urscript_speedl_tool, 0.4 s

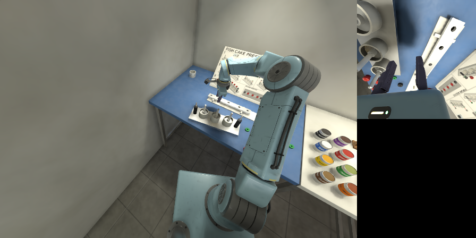R 258 519 597, -2 100 0, 10 0 100, 44. Camera 637, 0 79 61, 100 0 0

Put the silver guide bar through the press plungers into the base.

speedl(in_tool([-0.196, 0.101, 0.085, -0.01, -0.04, 0.97]), a=5)
rq_move(98)
